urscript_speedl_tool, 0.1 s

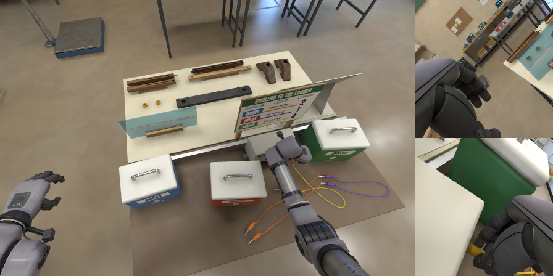R 408 819 364, -1 100 4, 98 0 20, 5, tips 13 36 124, 21 58 126, 5 56 125, -12 43 56, -28 40 51. L -466 585 149, -18 92 34, 7 36 -93, 40, tips 15 -19 124, 23 -75 126, 5 -74 125, -13 -75 122, -34 -75 110. Base. Head -15 60. Camera 1659, 0 87 50, 100 0 0

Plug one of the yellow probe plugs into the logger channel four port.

speedl(in_tool([0.037, -0.005, 0.005, 0.00, 0.00, 0.00]), a=5) # right
rq_move(255) # right
set_thumb([0.000, 0.000, 0.000]) # right
set_index([0.000, 0.000, 0.000]) # right
set_middle([0.000, 0.000, 0.000]) # right
set_ring([0.000, 0.000, 0.000]) # right
set_little([0.000, 0.000, 0.000]) # right
speedl(in_tool([0.000, 0.000, 0.000, 0.00, 0.00, 0.00]), a=5) # left
rq_move(148) # left
set_thumb([0.000, 0.000, 0.000]) # left
set_index([0.000, 0.000, 0.000]) # left
set_middle([0.000, 0.000, 0.000]) # left
set_ring([0.000, 0.000, 0.000]) # left
set_little([0.000, 0.000, 0.000]) # left
set_base([0.000, 0.000, 0.00])
set_head([0.00, 0.00])
